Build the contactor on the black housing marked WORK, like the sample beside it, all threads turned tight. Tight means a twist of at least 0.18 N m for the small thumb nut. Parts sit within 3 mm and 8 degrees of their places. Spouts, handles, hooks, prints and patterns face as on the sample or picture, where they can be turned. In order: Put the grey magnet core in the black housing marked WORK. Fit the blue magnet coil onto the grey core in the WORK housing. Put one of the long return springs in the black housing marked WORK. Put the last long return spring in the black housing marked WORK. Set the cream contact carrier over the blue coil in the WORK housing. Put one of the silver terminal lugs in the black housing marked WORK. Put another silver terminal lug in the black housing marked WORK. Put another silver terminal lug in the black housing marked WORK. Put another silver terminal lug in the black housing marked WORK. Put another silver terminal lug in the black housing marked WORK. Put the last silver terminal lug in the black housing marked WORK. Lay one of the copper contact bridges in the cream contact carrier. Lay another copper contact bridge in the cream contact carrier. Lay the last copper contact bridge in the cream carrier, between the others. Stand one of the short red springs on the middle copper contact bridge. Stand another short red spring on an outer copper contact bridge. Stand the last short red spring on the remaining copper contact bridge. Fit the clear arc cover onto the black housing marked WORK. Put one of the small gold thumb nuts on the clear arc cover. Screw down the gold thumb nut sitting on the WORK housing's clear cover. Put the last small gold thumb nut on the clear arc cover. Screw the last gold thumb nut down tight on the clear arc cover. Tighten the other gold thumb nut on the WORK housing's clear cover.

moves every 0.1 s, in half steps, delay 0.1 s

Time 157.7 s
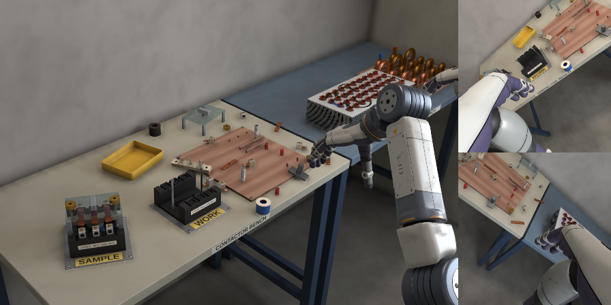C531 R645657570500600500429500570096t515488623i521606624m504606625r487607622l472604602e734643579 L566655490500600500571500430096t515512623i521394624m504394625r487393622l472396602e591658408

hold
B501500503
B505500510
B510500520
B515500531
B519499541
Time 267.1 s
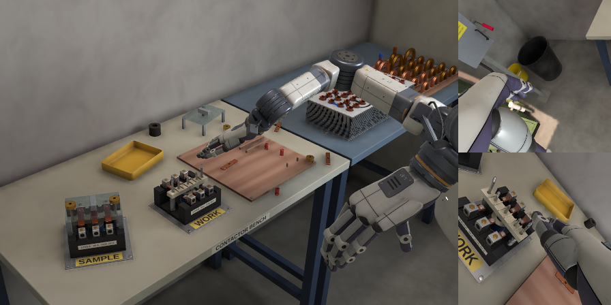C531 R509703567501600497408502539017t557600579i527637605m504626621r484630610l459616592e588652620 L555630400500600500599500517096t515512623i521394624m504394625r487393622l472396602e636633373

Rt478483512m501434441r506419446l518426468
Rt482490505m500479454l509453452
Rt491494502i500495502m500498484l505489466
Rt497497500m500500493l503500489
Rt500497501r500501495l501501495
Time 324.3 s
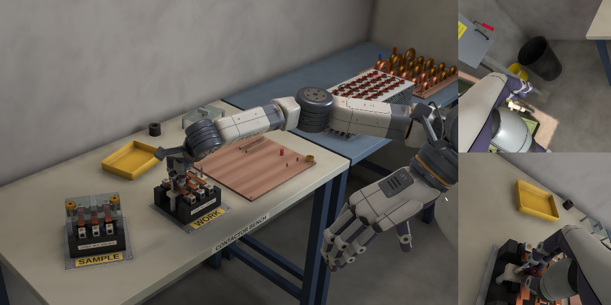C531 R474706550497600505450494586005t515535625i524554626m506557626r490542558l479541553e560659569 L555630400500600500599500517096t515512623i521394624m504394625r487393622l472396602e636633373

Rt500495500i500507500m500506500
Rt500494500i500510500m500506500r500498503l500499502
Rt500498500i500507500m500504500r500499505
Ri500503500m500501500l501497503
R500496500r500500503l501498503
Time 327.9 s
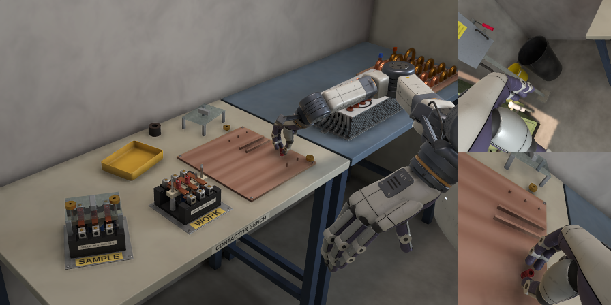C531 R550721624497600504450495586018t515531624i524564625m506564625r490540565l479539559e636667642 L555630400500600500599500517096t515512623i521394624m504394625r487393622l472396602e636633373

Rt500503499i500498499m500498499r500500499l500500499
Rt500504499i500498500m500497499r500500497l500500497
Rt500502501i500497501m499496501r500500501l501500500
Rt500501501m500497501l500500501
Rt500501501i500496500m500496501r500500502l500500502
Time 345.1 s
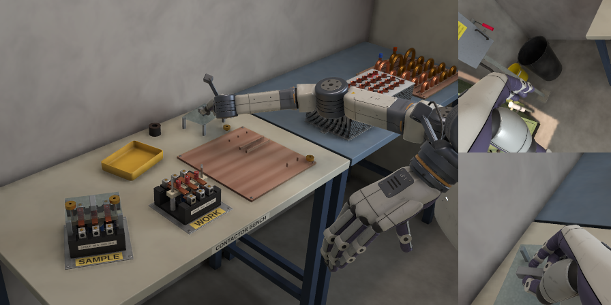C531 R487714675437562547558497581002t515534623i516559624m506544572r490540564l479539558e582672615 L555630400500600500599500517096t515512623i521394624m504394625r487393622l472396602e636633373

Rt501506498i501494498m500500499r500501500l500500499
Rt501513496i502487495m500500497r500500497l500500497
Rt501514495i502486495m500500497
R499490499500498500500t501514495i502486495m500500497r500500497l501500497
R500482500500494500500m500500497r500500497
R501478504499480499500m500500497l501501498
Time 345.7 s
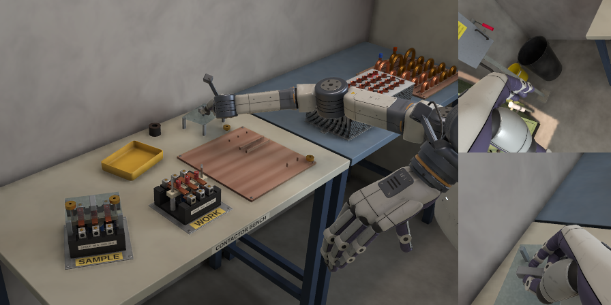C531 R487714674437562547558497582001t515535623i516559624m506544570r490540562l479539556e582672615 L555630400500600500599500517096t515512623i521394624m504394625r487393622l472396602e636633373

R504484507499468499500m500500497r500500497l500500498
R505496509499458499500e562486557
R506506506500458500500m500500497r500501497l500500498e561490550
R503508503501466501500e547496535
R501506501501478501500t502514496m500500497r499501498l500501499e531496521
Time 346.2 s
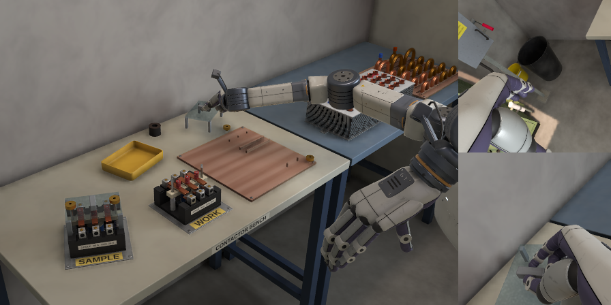C531 R487711675429563532539497592001t515536623i516559624m507544567r491540559l479539553e593669626 L555630400500600500599500517096t515512623i521394624m504394625r487393622l472396602e636633373

R500502500501488501500
R500502500
Rm500501499r500501499l500501499
hold
hold
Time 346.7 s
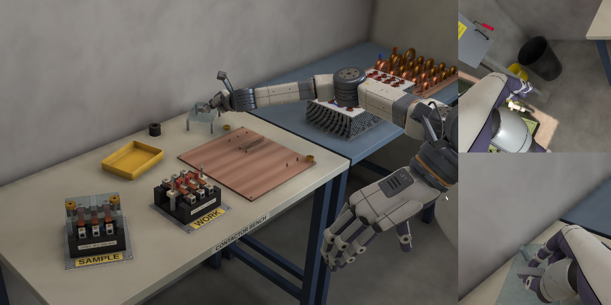C531 R487713675425562522526496597001t515536624i516559625m507544563r490541557l479540552e597669628 L555630400500600500599500517096t515512623i521394624m504394625r487393622l472396602e636633372

R500500500497502500500
R501504499494504503500
R501506499493504504500
R501508499
R500506500
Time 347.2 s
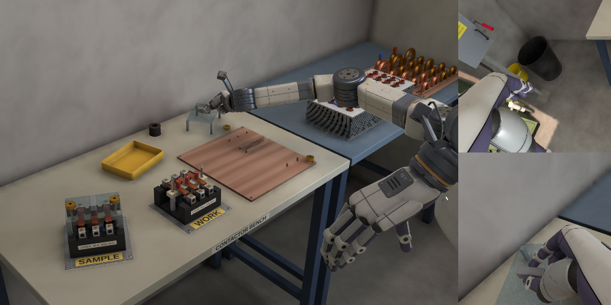C531 R487713675424561522528500596002t515536624i516559625m507545563r490542556l478541551e597669628 L555630400500600500599500517096t515512623i521394624m504394625r487393622l472396602e636633372

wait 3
R500500500t501507498i501493498
Rt500501500i500499500
Rt500498500i500502500
Rt500497500i500503500
hold
hold
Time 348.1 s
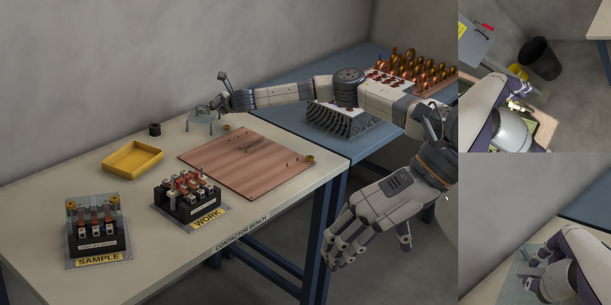C531 R487714675424561522528500596005t514533624i516562625m507545563r490542556l478541551e596669628 L555630400500600500599500517096t515512623i521394624m504394625r487393622l472396602e636633372

Rt500497500m500501503r500498503l501498502
Ri499501500m500499507r500498506l500498505
R500488500m500499504r500499505l500499504
R500470500i500501500m500499506r500500503l500500503
R500448500504498496500t501487500i500512500m499499505r500500502
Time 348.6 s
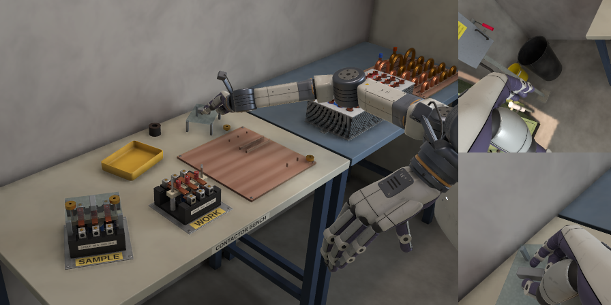C531 R487713675424561522528500596009t514530624i515564625m507544568r490540561l478539555e597669628 L555630400500600500599500517096t515512623i521394624m504394625r487393622l472396602e636633372

R499436499514496489500t501481500i500519500r500500502l501500502
R499444499527492479500m500500502r500500502
R496464496539486468500t500491500m500500502r500500502l500500502
R494480497546482461500r500500502l500500502
R494488497548480457500r500500502
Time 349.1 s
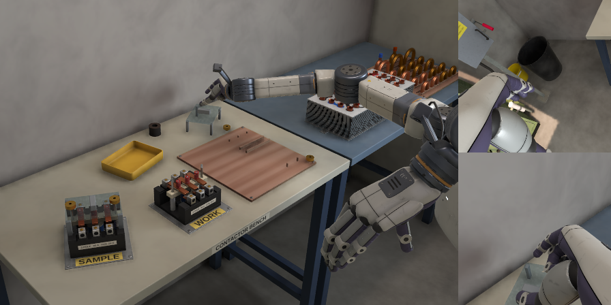C531 R487702675431567528522482596036t515512624i515582625m506544573r490540564l479539558e597666628 L555630400500600500599500517096t515512623i521394624m504394625r487393622l472396602e636633372

R494490497546480456500
R493494496545480454500e486490491 Le500502500
R493500496544480453500l500500501
R493506496542478451500
R494510497538478450500
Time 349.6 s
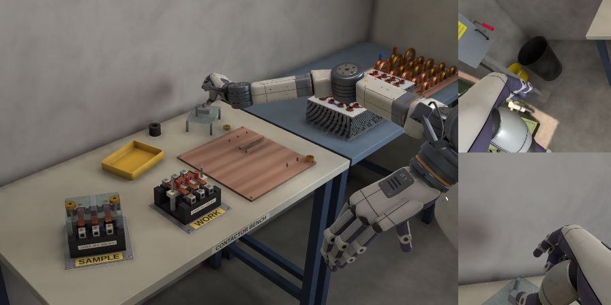C531 R487700675454575547488442581038t515511624i515583625m506543574r490540566l478539559e594664626 L555630400500600500599500517096t515512623i521394624m504394625r487393622l472396602e636633373

R494512497537478449500
R494512497535478447500
R494510497534478446500e492492491
R496510498531478446500e486488491
R494510497530478444500
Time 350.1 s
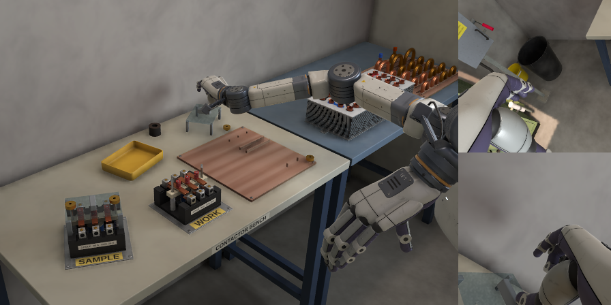C531 R486703675477574563448436556038t515511624i515583625m506543574r490540566l478539560e592664625 L555630400500600500599500517096t515512623i521394624m504394625r487393622l472396602e636633373

R496514496528480443500
R496514496527480441500
R496514498525482440500
R494512497521482438500
R496512498518484438500
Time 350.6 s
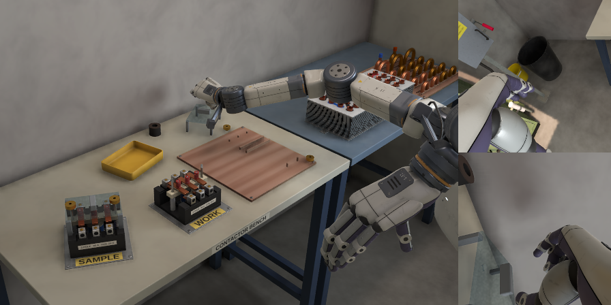C531 R486706674499564577414460533038t515511624i515583625m506543574r490540566l478539560e588662622 L555630400500600500599500517096t515512623i521394624m504394625r487393622l472396602e636633373

R497512497517486440500
R497512497515488447500
R497510497511492459500
R499506499506494475500
hold
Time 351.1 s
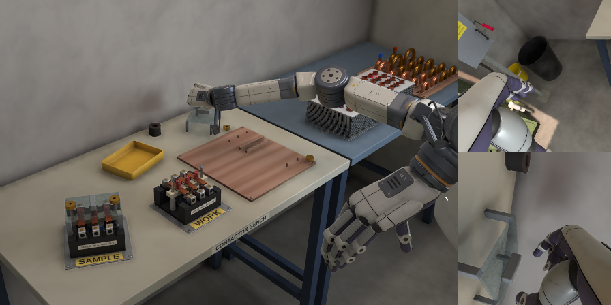C531 R486708674516551584402496521038t515511624i515583625m506543574r490540566l478539560e581663615 L555630400500600500599500517096t515512623i521394624m504394625r487393622l472396602e636633373

R501500501
hold
hold
R499516499t500505500i500495500
R499530499m500500499l501500499
R499536499t500504500m500501500l501500500
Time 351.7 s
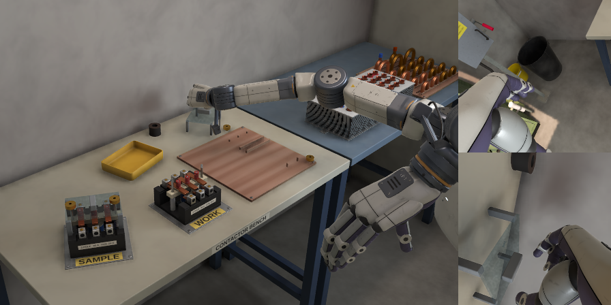C531 R486709674517550585402499520036t515511624i515582625m506543574r490540566l478539560e580663614 L555630400500600500599500517096t515512623i521394624m504394625r487393622l472396602e636633373

R497530500t500504500i500496500m500500499l500500499
R500518500i500496500m500500501l500500501
R500508500t500504500i500496500l500500501
Rt500504500i500496500l501500500
Rt500504500i500499500
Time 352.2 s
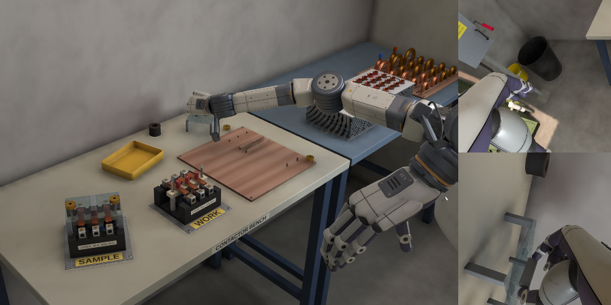C531 R486715674516550585402499520027t515518624i515575625m506543574r490540566l479539560e579666612 L555630400500600500599500517096t515512623i521394624m504394625r487393622l472396602e636633373

Rt500505499i500495499m500500499l500500499
Rt501511498i501489498m500500497r500500497l500500498
Rt502516497i502483497l500500497
R500498500m500500497r500500497
R500484497497498497500t502517497i502483497m500500497r500500497l501500497
R502466493492494494500m500500497r500500497
R501450475479484487500t501518496m500500497r500500497l501501498
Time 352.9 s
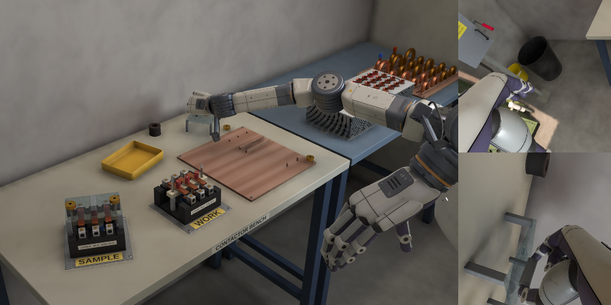C531 R486715674516550585402499520024t515519624i515573625m506544571r490540563l479539557e579666613 L555630400500600500599500517096t515512623i521394624m504394625r487393622l472396602e636633373

R500442450465474481500m500500497r500500497l500500498
R499442429458462476500
R499446421457458478500m500500497r500501498l500500498
R498454419458454479500
R498458419458452482500t500517497m500500497r499501498
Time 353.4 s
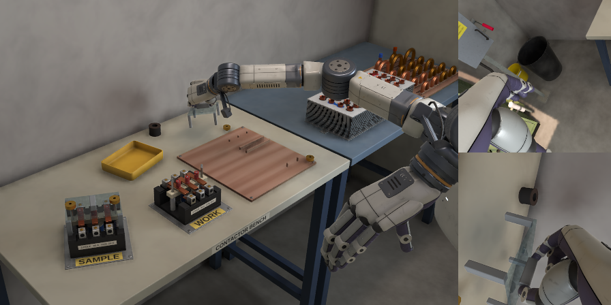C531 R485704664509567574401515499024t516520624i515573625m506544567r491540559l479539553e586657619 L555630400500600500599500517096t515512623i521394624m504394625r487393622l472396602e636633373

R498460416459448483500
R499460415462446486500i502483496m500501498r499501499l500501499
R499462415463446491500
R499466415466444494500e481488483
R499468415466442496500m500501500r500502499l500501499
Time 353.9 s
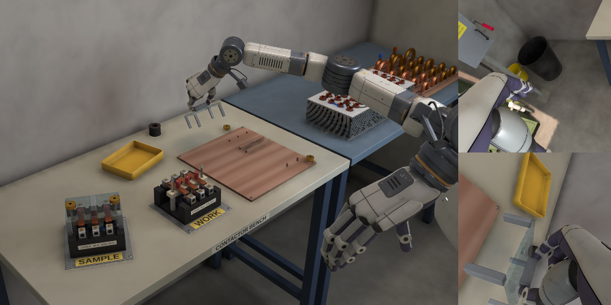C531 R484693641492588547416519449024t515520624i515573625m506544563r490541557l478541552e586655619 L555630400500600500599500517096t515512623i521394624m504394625r487393622l472396602e636633373

R499468415469442499500
R499470415472442502500
R498472414474440508500
R499474415476440512500
R499474418477440514500
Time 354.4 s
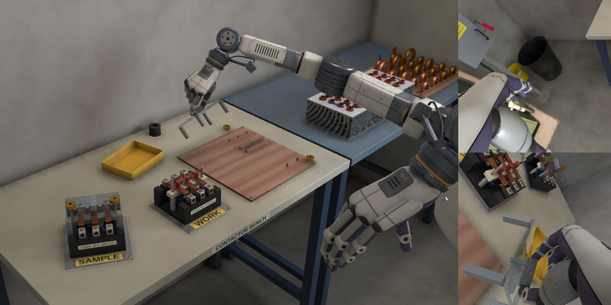C531 R483686620475596516450501413025t515520624i516573625m506545563r490543556l478542551e580654612 L555630400500600500599500517096t515512623i521394624m504394625r487393622l472396602e636633373

R499476426481448515500
R497480431485454517500
R500482436487456518500e466490436
R502480429487454521500e470492443
R504484438490462518500e489500477
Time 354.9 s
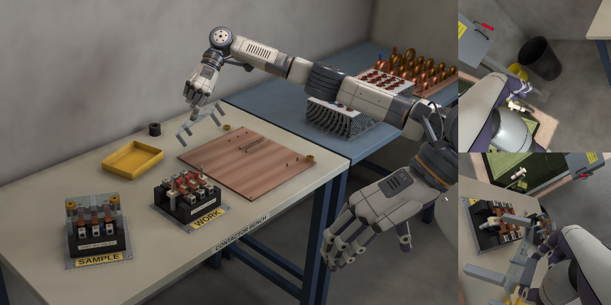C531 R482680601461591488492484402025t515520624i516573625m506545563r490543556l478542551e571653600 L555630400500600500599500517096t515512623i521394624m504394625r487393622l472396602e636633373

R504492466494478511500
hold
R501500501
Rt502517496e507500507
hold
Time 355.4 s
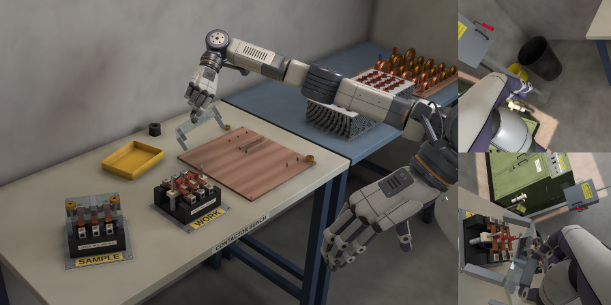C531 R482678593456587476510479403025t515520624i516573625m506545563r490543556l478542551e569653596 L555630400500600500599500517096t515512623i521394624m504394625r487393622l472396602e636633373

hold
hold
hold
R499500490501496504500
R496498479500490508500
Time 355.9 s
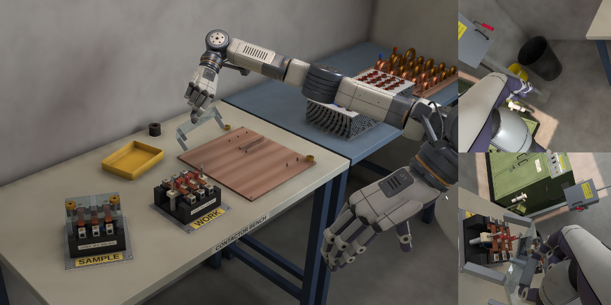C531 R482678593457587476510479403025t515520624i516573625m506545563r490543556l478542551e570653597 L555630400500600500599500517096t515512623i521394624m504394625r487393622l472396602e636633372

R495500466498482516500
R494500453495476521500
R494502445497472525500
R494502445497472528500
R496504446497472528500
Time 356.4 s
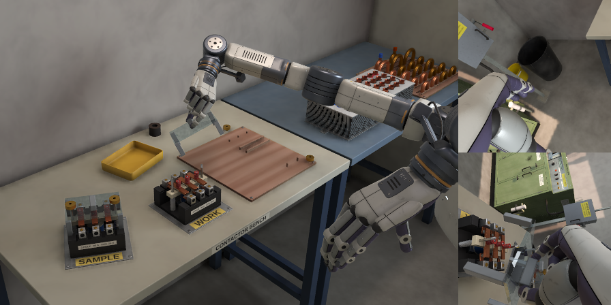C531 R481678585451581470525480405025t515520624i516573625m506545563r490543556l478542551e571656600 L555630400500600500599500517096t515512623i521394624m504394625r487393622l472396602e636633372

R497506445495470527500
R498510443495470527500
R500514445495470527500
R503518448495472527500
R504524449495470527500
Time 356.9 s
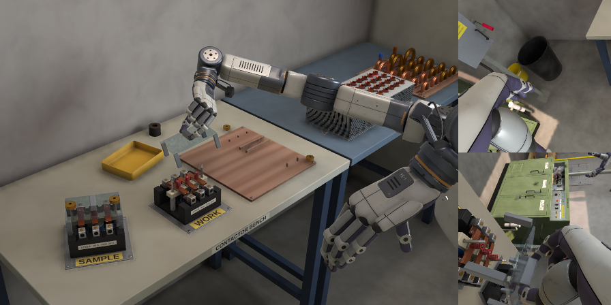C531 R480679571442568454551486415025t515520624i516573625m506545563r490543556l478542551e570661598 L555630400500600500599500517096t515512623i521394624m504394625r487393622l472396602e636633372

R505534451497472525500
R504544455498474524500
R502552468497482517500
R502554482498488510500
R502548493
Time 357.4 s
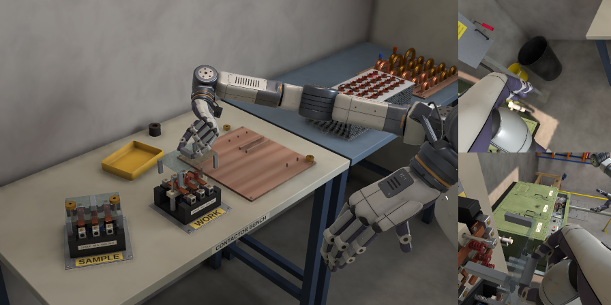C531 R481686559442554440570497429025t515520624i516573625m506545563r490543556l478542551e568668596 L555630400500600500599500517096t515512623i521394624m504394625r487393622l472396602e636633372

R501536499
R501522501
hold
hold
hold
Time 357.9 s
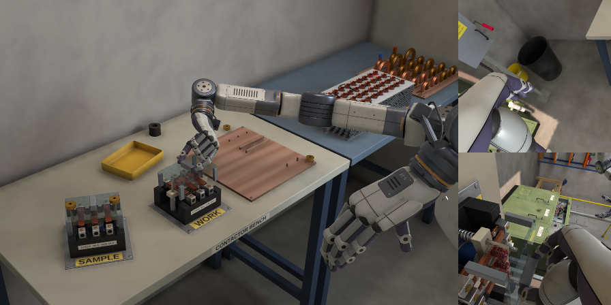C531 R481695558442552437573498431025t515520624i516573625m506545563r490543556l478542551e568672595 L555630400500600500599500517096t515512623i521394624m504394625r487393622l472396602e636633372

hold
R499502501497500503500
R497506500497500506500
R499510501
R500510500
R500512500
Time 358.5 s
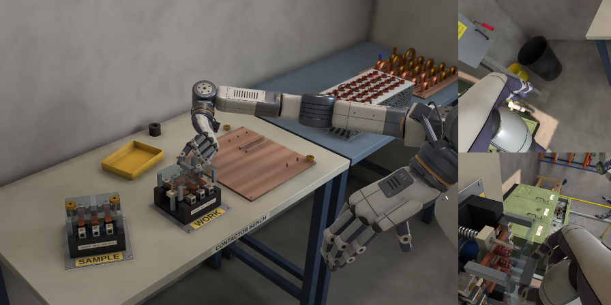C531 R480697558441550437573499431025t515520624i516573625m506545563r490543556l478542551e568673596 L555630400500600500599500517096t515512623i521394624m504394625r487393622l472396602e636633372

R500512500
R500514500
R500512500
hold
hold
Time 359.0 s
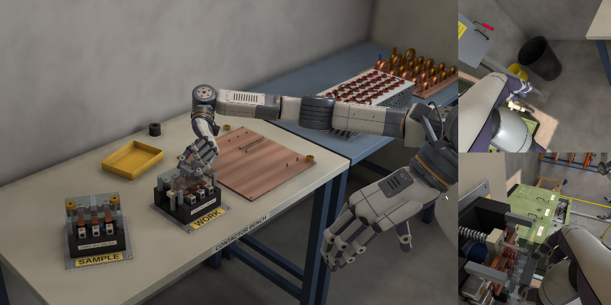C531 R480700558441550437573499431025t515520624i516573625m506545563r490543556l478542551e568674595 L555630400500600500599500517096t515512623i521394624m504394625r487393622l472396602e636633372

hold
R500500500t501512498i501488498
Rt500503500i500496500
Rt500499500i500501500
Rt500497500i500503500
Rt500495500i500505500m500500501
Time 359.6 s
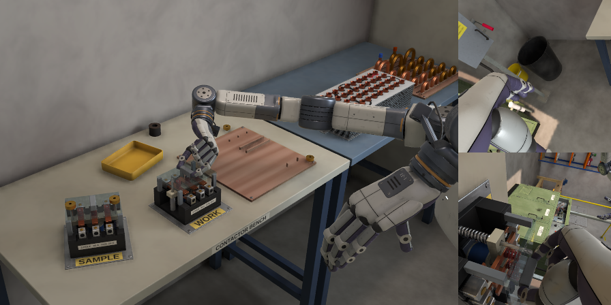C531 R480700558441550437573499431027t516518625i515575626m506545563r490543556l478542551e568674595 L555630400500600500599500517096t515512623i521394624m504394625r487393622l472396602e636633372

Rt500495500i500505500m500499505r500499502l500499501
Rt500497500i500503500m500499506r500498506l501498505
Rm500500506r500498504l500499504
R501496501m500500506r500499506l501499506
R504478502m500499505r500499505
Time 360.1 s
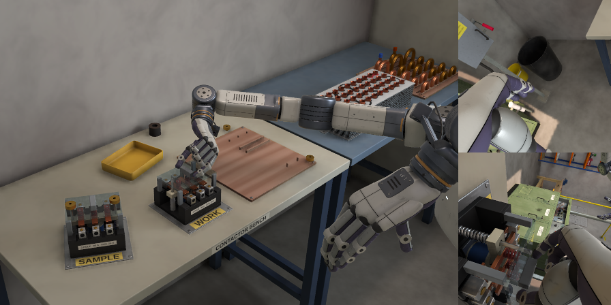C531 R480700558441550437573499431034t515513624i515580626m506545569r490541560l478540555e568674595 L555630400500600500599500517096t515512623i521394624m504394625r487393622l472396602e636633372

R513464507502502496500t500506500i500495500m500499504r500499505l501499504
R543466528507502487500t500505500
R577484551515504478500t500505500i500495500
R600498567519504474500e578496608
R607504569519506471500t500508499i500492499m500500498r500501499l500500499e581490600
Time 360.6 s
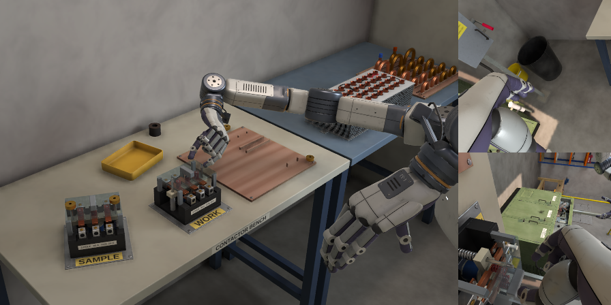C531 R488694562444557440572497430026t516518624i515575626m506543574r490540566l479539559e574674606 L555630400500600500599500517096t515512623i521394624m504394625r487393622l472396602e636633372

R606510568519506471500t500503499i500496499m500500499r500501500l500501500e581486585
R603512565519506471500t499500500i499501500m500500501l500500501
R603514565520504472500r500500501l500500501
R605516566520506472500m500500501
R602516566520506472500i500501500
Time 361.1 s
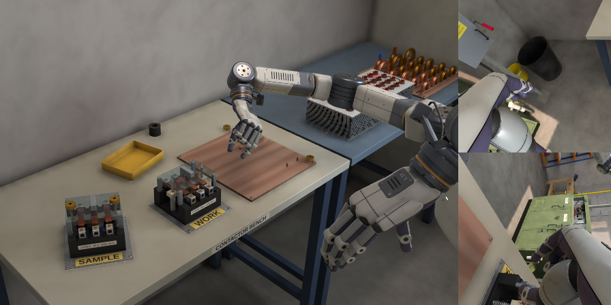C531 R516698581458579455566493425023t515521624i515573625m506543574r490541566l478539560e593671626 L555630400500600500599500517096t515512623i521394624m504394625r487393622l472396602e636633372

R600518565520506472500
R600520565522506474500
R602522566522508474500
R600524565522508474500
R600526565522508474500
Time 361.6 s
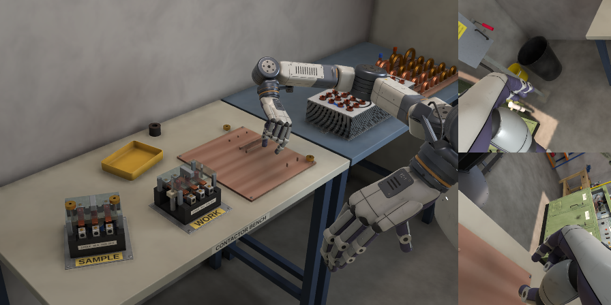C531 R541703597474593473560493420023t515520624i515574625m506543574r490541566l478539560e612668636 L555630400500600500599500517096t515512623i521394624m504394625r487393622l472396602e636633372

R599530563523508475500
R598534562523508475500
R593540557523508475500
R584544553522508476500e555488511
R560542540516506482500e537496507
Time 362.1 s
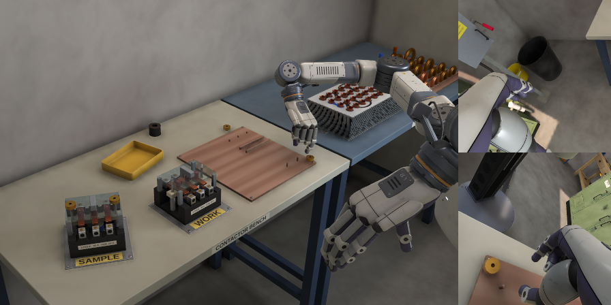C531 R563710611491599490553497415023t515520624i515574625m506543574r490541566l478539560e630663641 L555630400500600500599500517096t515512623i521394624m504394625r487393622l472396602e636633372

R535536522512504489500
R514520509507502493500
R504508502
hold
hold
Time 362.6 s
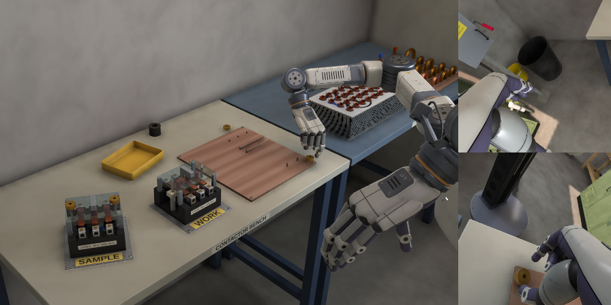C531 R572717617500600500550500414023t515520624i515574625m506543574r490541566l478539560e635663642 L555630400500600500599500517096t515512623i521394624m504394625r487393622l472396602e636633373

R497514500t500501500i500498500
R497526500t500505499i500495499m500500499r500500499l501500499
R497532500t500504500i500496500m500501500r500499500l501500500
R500528500t500504500i500497500m500500499r500500499l500500499
Ri500497500m500500501r500500501l500500501
R500506500t500503500i500496500l500500501
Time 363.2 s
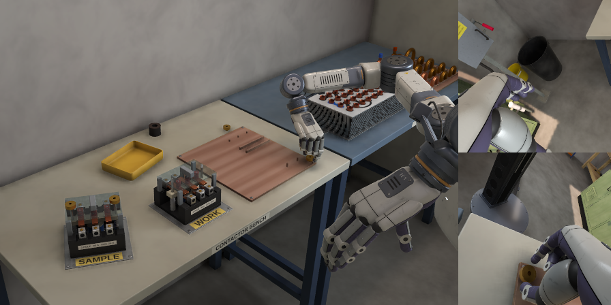C531 R571722617501600500550499414018t515524624i515570625m506544574r490540566l479539559e634663642 L555630400500600500599500517096t515512623i521394624m504394625r487393622l472396602e636633373

Rt500504500i500496500l500500501
Rt500504500i500496500
Rt500504500i500496500r500500499l500500499
Rt500499500i500495500
Rt500503499i500497499m500500499
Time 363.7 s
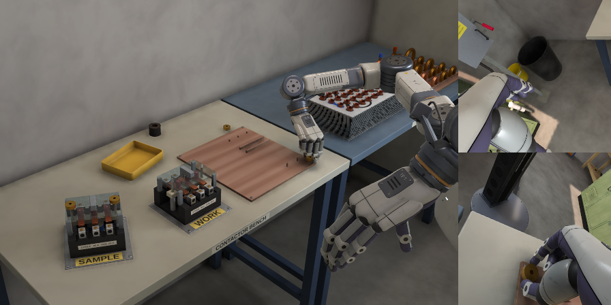C531 R571723617500600500550500414011t515528624i515566625m506543574r490540567l478539560e634663642 L555630400500600500599500517096t515512623i521394624m504394625r487393622l472396602e636633373

Rt501508498i501493498m500500497r500500498l501500498
Rt501513497i501491497r500500497l501500497
R500498500m500500497r500500497
R494484497499504501500t501512497i502490497m500500497r500500497l501500497
R483468491499510501500m500500497r500500497
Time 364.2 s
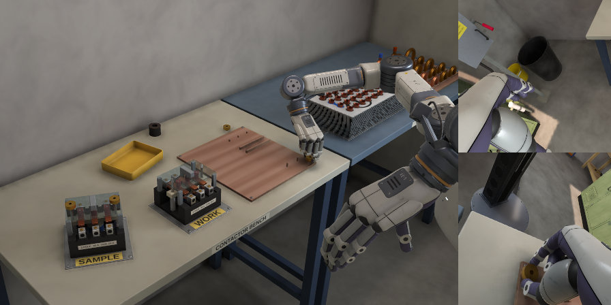C531 R571723617500600500550500414009t515529624i515564625m506544572r490540563l479539557e634663642 L555630400500600500599500517096t515512623i521394624m504394625r487393622l472396602e636633373

R455454473500522500500m500500497r500500497l500501498
R426450454500534500500m500500497r500500497l500500498
R405450441500542500500
R401454437500546500500m500500497r500501497l500501498
R398456437500546500500
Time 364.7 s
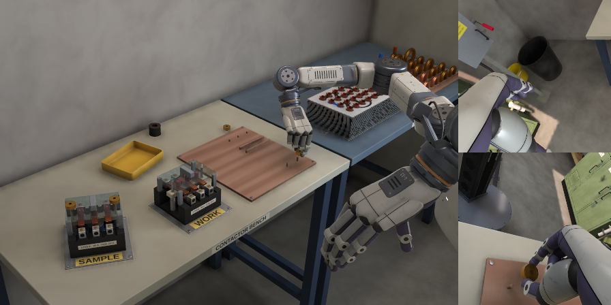C531 R559713610500600499532499405009t515529624i516564625m507544567r490540559l479539554e627665641 L555630400500600500599500517096t515512623i521394624m504394625r487393622l472396602e636633373

R400458438500546500500i501490497m500500497
R398458437500546500500
R397460435501548501500t502511497m500501498r499501499l500501499e431502474
R397464435501548501500e429498469
R397464435501548501500e430498464
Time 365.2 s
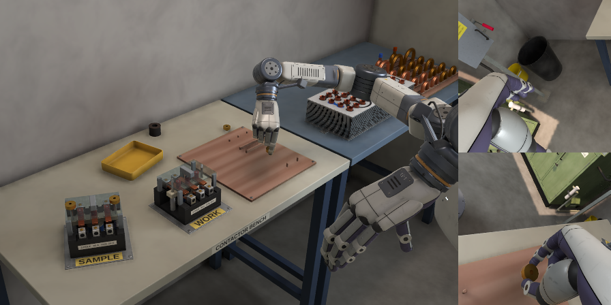C531 R535703594501600499494499400009t515529624i516564625m507544563r490541557l479541552e610668635 L555630400500600500599500517096t515512623i521394624m504394625r487393622l472396602e636633373

R397466435500546500500r500502499e429496460
R394468435500546500500
R393472434501546501500
R394476435501546501500
R397484435501546501500
